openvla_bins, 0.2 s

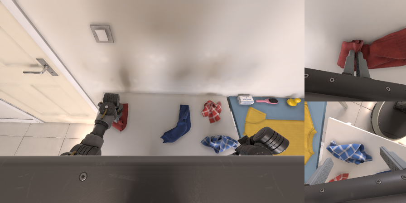R 421 242 656, 0 50 87, -86 44 -25, 110. L -235 122 878, -8 63 77, 47 -66 59, 6. Base. Head 0 60. Camera 1619, 0 -50 -87

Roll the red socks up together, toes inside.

128 128 128 128 128 128 255 127 132 125 128 136 143 12 128 128 128 128 128
